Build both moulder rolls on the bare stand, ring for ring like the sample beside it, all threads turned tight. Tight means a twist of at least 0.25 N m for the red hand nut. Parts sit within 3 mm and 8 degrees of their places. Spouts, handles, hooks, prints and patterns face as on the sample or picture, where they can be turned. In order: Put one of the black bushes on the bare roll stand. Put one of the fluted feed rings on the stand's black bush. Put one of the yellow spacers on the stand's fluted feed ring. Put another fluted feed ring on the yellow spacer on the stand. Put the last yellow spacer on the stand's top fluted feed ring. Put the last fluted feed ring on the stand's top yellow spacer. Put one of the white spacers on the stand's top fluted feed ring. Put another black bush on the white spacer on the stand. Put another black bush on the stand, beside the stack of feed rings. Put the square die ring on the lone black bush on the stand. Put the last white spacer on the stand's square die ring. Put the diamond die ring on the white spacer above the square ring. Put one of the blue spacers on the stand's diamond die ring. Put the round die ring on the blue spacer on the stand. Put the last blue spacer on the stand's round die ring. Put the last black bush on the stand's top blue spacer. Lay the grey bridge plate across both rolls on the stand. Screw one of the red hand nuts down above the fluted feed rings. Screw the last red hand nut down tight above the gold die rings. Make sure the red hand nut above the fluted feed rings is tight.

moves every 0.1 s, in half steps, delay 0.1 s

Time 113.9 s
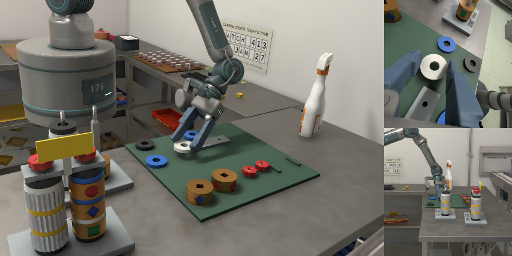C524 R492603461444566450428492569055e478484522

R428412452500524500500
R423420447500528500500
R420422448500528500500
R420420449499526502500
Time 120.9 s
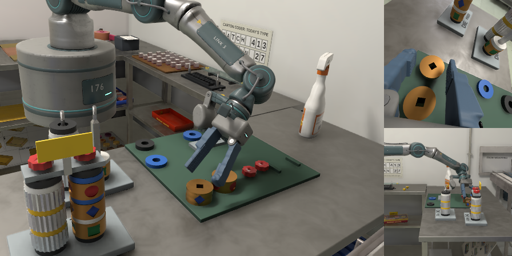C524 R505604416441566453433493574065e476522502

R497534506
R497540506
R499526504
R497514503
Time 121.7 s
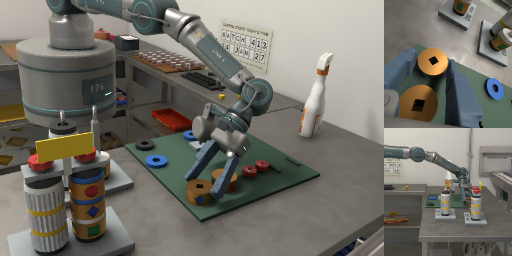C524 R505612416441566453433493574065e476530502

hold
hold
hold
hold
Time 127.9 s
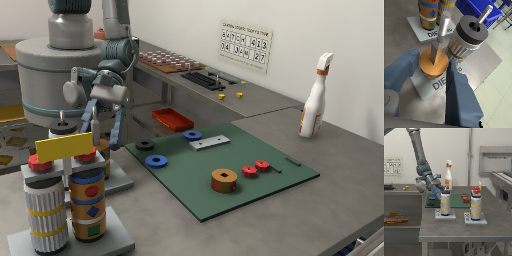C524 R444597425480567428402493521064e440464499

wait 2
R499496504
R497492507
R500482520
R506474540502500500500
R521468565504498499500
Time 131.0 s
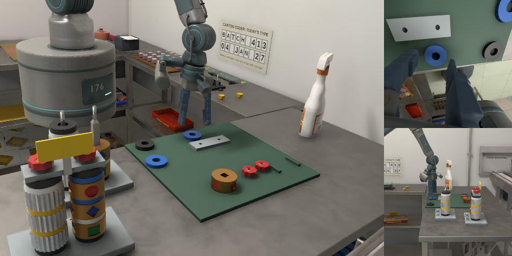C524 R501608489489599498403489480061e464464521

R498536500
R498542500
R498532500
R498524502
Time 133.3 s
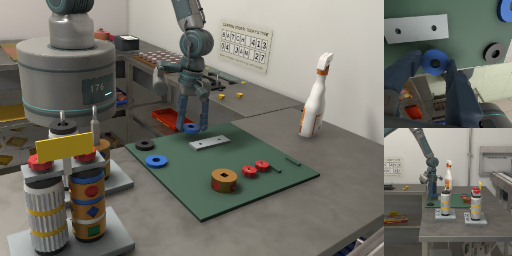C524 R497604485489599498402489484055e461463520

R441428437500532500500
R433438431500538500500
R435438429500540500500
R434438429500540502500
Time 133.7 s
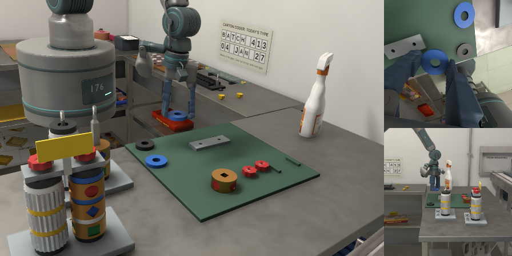C524 R484592471490599501401490510055e449456516

R435440429500540502500
R435440431498540500500
R434440431498540501500
R433438430498540501500
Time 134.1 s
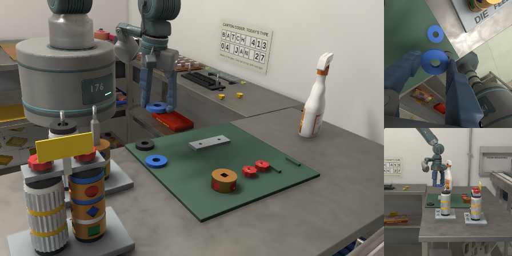C524 R472582458490599504407490534055e438451512

R433438431500540500500
R435440430500540500500
R434444430498538501500
R432452428498538501500
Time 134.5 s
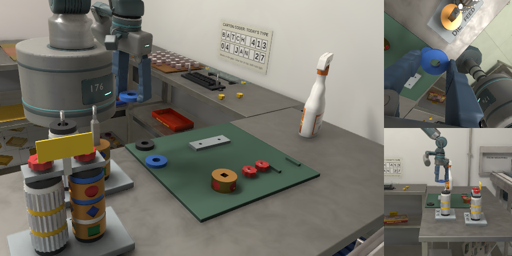C524 R459570443492599506420490559055e428450508

R433462428498536501500
R443484439499528501500
R458506455499518501500
R477518478
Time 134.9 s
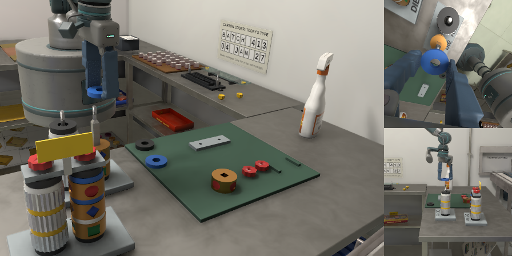C524 R447567431493599508433489574055e423453502

R492516494
R499508502
hold
hold
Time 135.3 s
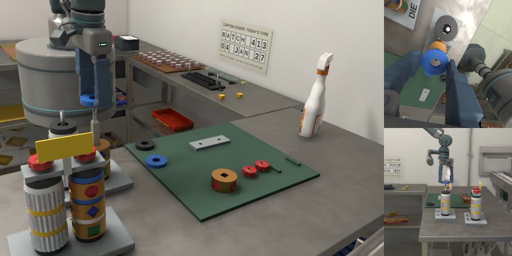C524 R446569429493599507434490574055e423454500

hold
R499516504
R499536504
R499550504
R499550502
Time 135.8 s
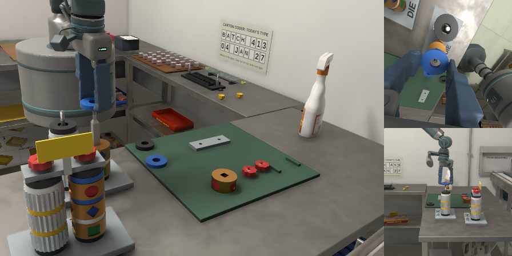C524 R446574429493599507434489574055e424456498

R500558503
R500562503
R500562503
R498552503
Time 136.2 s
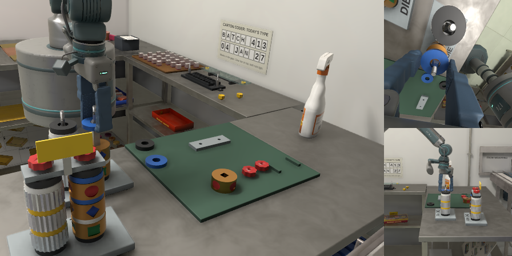C524 R446588429493599508434489574055e426462493

R499538504
R499526504
R500512503
R499504502500500500510
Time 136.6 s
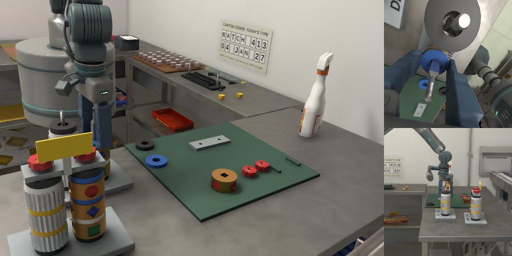C524 R446595430493599507434490574055e426466491

R499500502500500500505
hold
hold
hold
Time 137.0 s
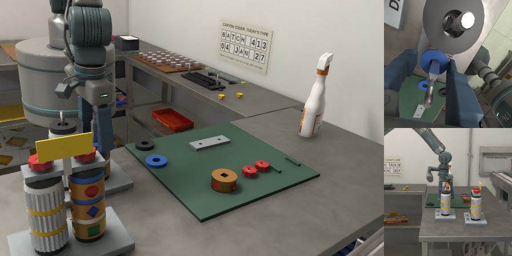C524 R446595430493599507434490574060e426466491

hold
R499494504
R499492507
R510482516
R527474524
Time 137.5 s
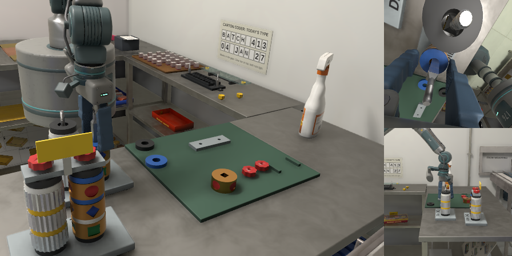C524 R447594431493599508434490574060e427465492

R556468532
R582470535
R601480527
R608494515501500498504
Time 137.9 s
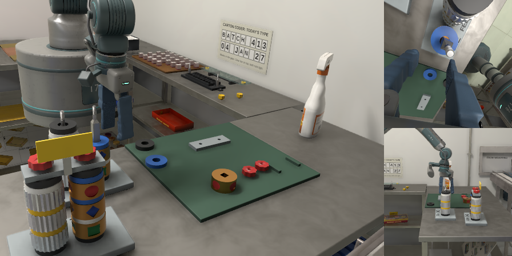C524 R461589436492599507434490574060e434463497

R610512504
R609522495
R607528491500500500500
R608530489
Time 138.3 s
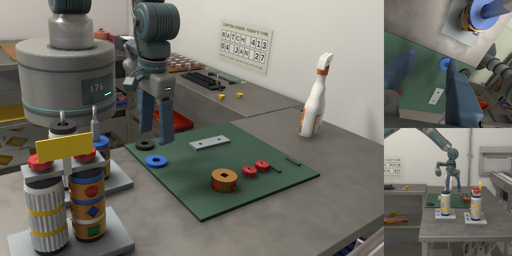C524 R484593435492599508434489574064e446473495

R607532488
R607532488
R606534489
R603536489
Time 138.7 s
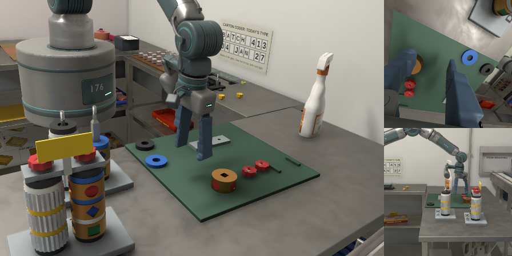C524 R505600432492599508434489574064e458491493

R586534491
R565528492
R537520496
R518512499
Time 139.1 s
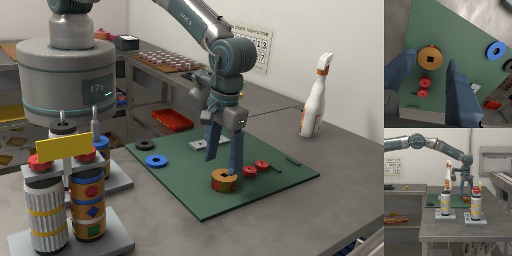C524 R519606430492599508434489574064e465510492

R506504502
hold
hold
hold
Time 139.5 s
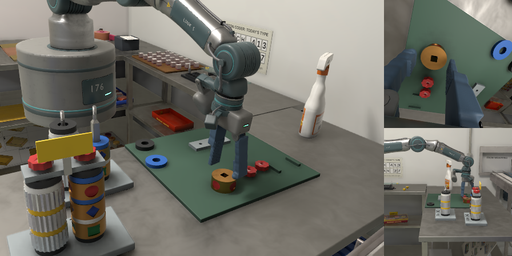C524 R520607430492599508434489574064e465511492

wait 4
R498516503
R498534503
R496540505
R498528503
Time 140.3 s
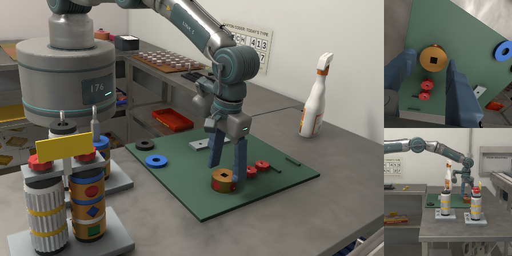C524 R520612430492599508434489574064e465515492

R498514503
R498506503
hold
hold
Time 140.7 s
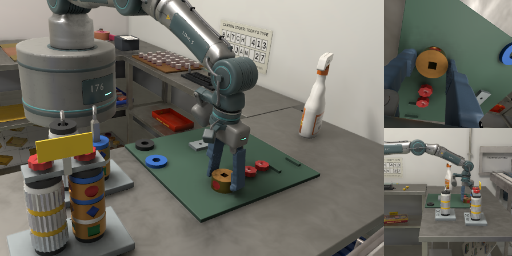C524 R520615430493599508434489574064e465517492

R498498506500502500480
hold
R499496504
hold
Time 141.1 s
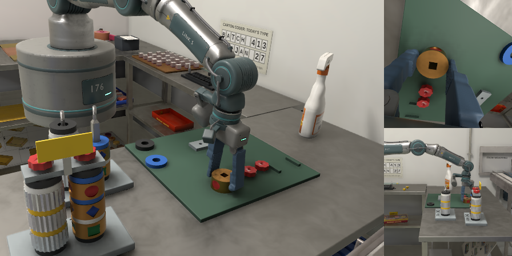C524 R520615430493599508434489575060e465517492

hold
hold
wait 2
R498496506
hold
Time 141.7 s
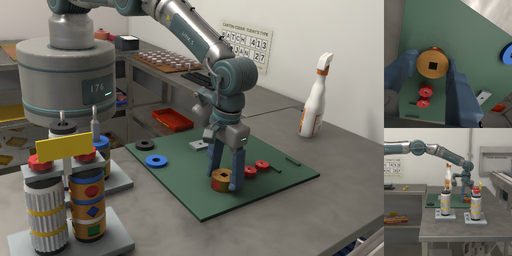C524 R520615430493599508435489575060e465517492

hold
hold
R496474505
R492450504
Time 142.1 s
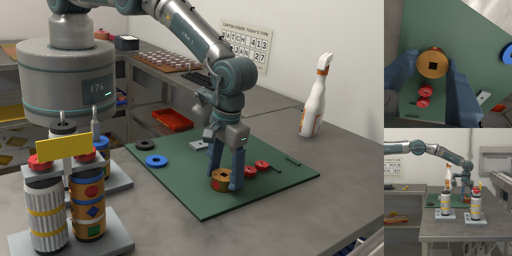C524 R520615430492599508435489575060e465516492

R476418502
R453398502498502499500
R426398501498504499500
R409412503498506499500
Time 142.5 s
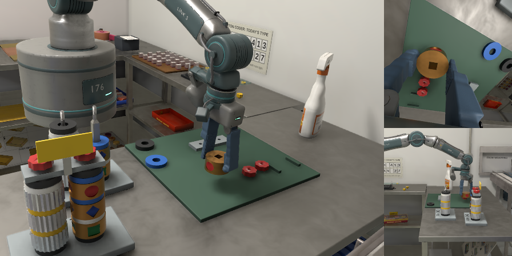C524 R512598430493599508435489575060e460496493

R399426504500508500500
R400424503500508500500
R400424502500508500500
R400424503497508500500
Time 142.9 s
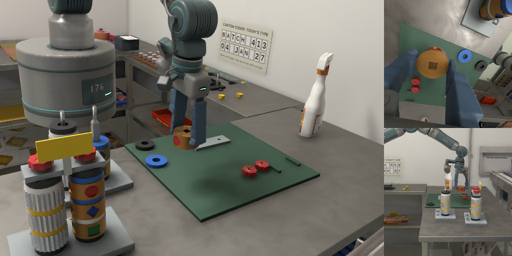C524 R489583430494599509440489579060e448475495

R398424503499508502500
R400424503500506500500
R398426499500506500500
R398430500498508499500
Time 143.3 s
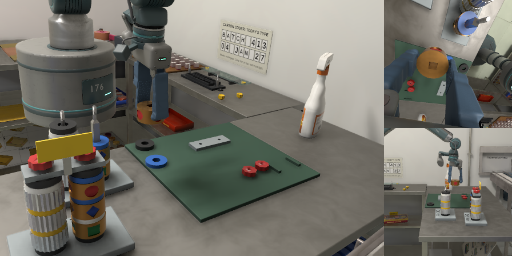C524 R469569431494599509444489582060e435461499

R396436502498508499500
R396446503500508500500
R409470501499506502500
R431494501
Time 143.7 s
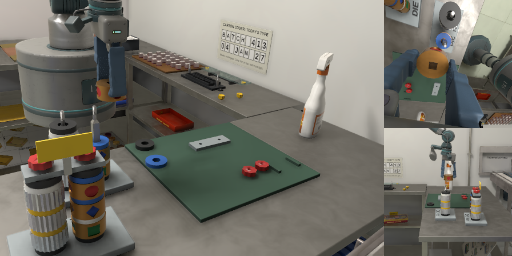C524 R451562431495599509448489585060e424452503

R462510502
R486512501
R496506503
hold
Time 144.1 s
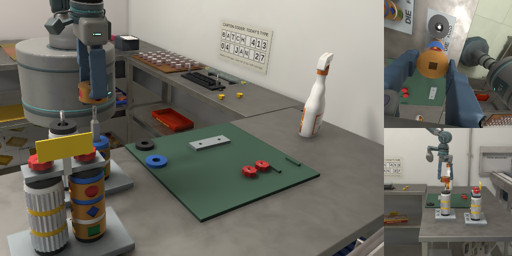C524 R446565431493599510448488585060e422452502

hold
hold
hold
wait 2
R502494501
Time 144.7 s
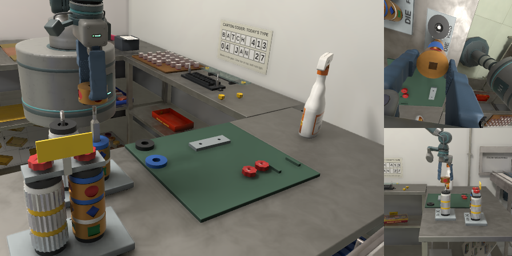C524 R446565431494599509448489585060e422452502

hold
hold
hold
R499512502496502498500
R499532502
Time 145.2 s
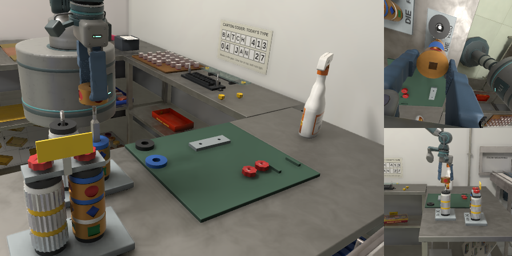C524 R447565431494599509448489585060e422452502

R499544502
R502544501
R501548503
R500552504
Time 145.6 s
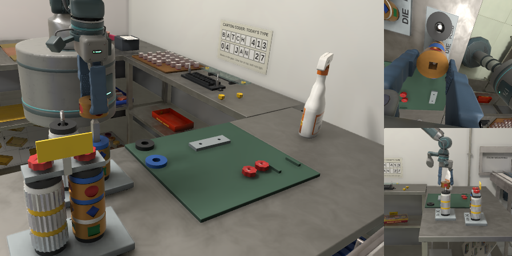C524 R447575430494599509449489585060e424457498

R498550504
R499546502
R499532502
R499520502
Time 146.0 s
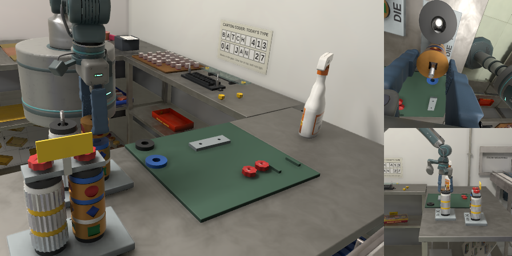C524 R447587431494599509449489585060e425461494

R499506502
R499504502500500500510
R499498502500500500504
hold
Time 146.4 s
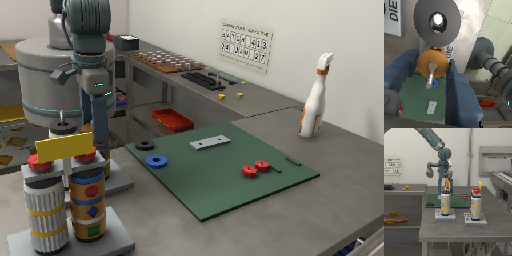C524 R447589431494599509448489585070e425462493

hold
hold
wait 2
R500496504
R501492507
